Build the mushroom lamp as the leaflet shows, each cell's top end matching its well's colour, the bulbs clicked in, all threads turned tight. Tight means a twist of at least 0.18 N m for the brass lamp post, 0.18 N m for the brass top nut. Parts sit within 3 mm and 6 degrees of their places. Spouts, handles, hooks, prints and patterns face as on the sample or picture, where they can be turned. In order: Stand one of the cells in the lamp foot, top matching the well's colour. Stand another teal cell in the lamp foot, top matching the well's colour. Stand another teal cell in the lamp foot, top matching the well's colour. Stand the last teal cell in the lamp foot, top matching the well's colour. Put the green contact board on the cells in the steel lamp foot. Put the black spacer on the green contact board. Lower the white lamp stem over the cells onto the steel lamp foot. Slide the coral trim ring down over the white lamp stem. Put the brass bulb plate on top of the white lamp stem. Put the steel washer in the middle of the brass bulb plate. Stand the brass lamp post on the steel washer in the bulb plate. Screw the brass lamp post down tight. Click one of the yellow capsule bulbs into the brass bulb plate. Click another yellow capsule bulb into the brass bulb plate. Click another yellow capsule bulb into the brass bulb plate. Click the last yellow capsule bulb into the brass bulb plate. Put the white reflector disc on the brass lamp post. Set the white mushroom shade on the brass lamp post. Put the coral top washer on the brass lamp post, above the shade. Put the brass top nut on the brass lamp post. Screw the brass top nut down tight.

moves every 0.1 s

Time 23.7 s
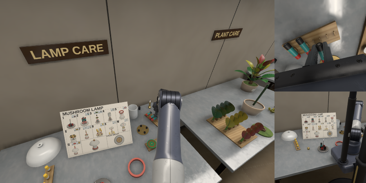C534 R538680422484598490548499412017e535580356 E475534

R483496476494518504500
R483496476493518504500
R484496476493517505500
R484495475493517505500
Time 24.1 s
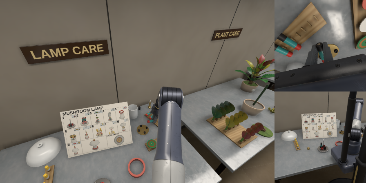C534 R531679412475596486523492403017e534573352 E475534

R484495475492517504500
R484496476492517503500
R484496476492516503500
R484496476491516504500
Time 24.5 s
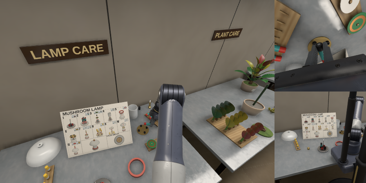C534 R524677402466593483499481402017e533568349 E475534

R484495476490517504500
R484495476490516503500
R484495476490515503500
R484496476490515503500
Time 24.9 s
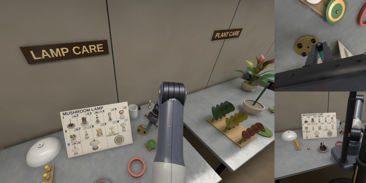C534 R517675392457588478477466409017e532564346 E475534

R484496477490516503500
R484496477489515502500
R484495476488515502500
R484495476488514502500
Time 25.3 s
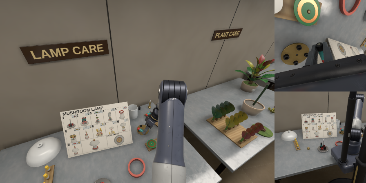C534 R510674382449582475459451423017e531560343 E475534

R484495476488514502500
R485495477488514502500
R485496476487514502500
R484496476487514502500
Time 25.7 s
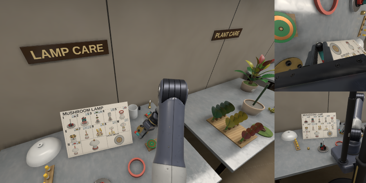C534 R503672372441576472446437444017e530558341 E475534

R484495476486513502500
R484495477486513501500
R484495477486512501500
R485495476486512501500
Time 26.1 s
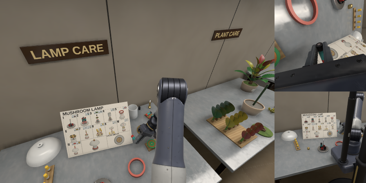C534 R496670362434568469439427470017e529556340 E475534

R485495476485512501500
R485495477485511501500
R484495477485511501500
R484495477484511501500
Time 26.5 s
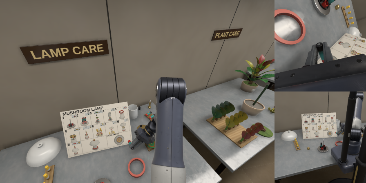C534 R489668352428560467437423498017e528555339 E475534

R485496476484511500500
R485496476484510500500
R485495477484510500500
R485495477483509501500
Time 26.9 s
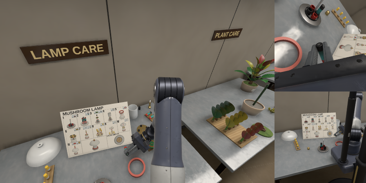C534 R482667342422552465439426526017e526555339 E475534

R485495477483508501500
R485495477483508500500
R485495477483508499500
R485495477483508500500
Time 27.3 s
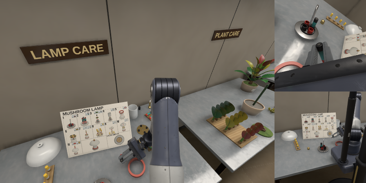C534 R475665332418542462443436552017e523556341 E475534

R485495477483507500500
R485495477482507500500
R486495478482506500500
R486495477482506499500
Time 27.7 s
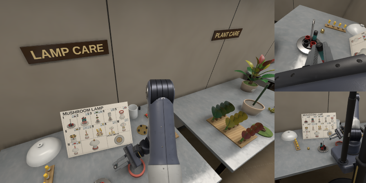C534 R469663323414532461450453572017e520559343 E475534

R485495477482505499500
R485495477482505499500
R486496477482505500500
R486495477482504500500
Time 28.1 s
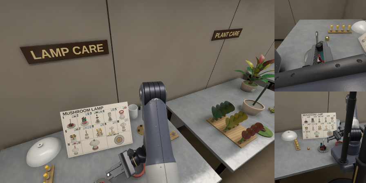C534 R462661313411522460455475586017e514563347 E475534

R486495478482503499500
R486497478482503499500
R488501480484503500500
R492507486489502500500
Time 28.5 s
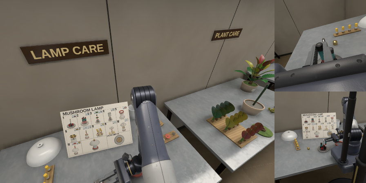C534 R456661304409513460459498591017e505571350 E475534

R497515494
R500514499499500500500
R501507500
hold
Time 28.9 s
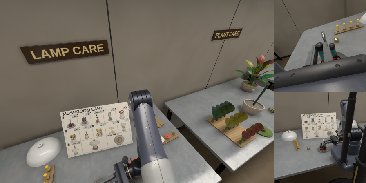C534 R456665303409512460459500591017e502579354 E475534

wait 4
R501500500
hold
hold
hold
R500503500
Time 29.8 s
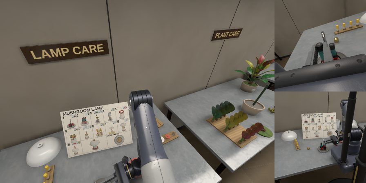C534 R456666303409512460459500591017e503579354 E475534

R500506500
R500507500
R500506500
hold
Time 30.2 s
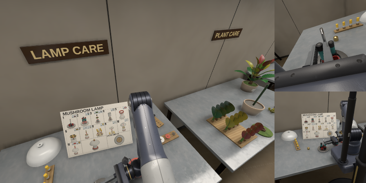C534 R455668303409512460459500591017e502582356 E475534

R501501500
hold
hold
R501506499
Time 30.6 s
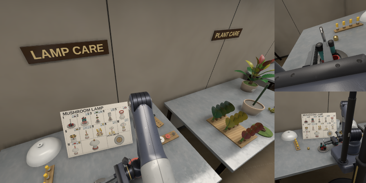C534 R456669304409512460459500591017e502582356 E475534

R500512500
R500513500
R501510500
hold
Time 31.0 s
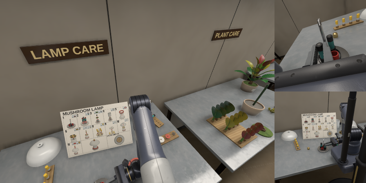C534 R456674303409512460459500591017e502588358 E475534

R501501500
hold
hold
E508508
E530531
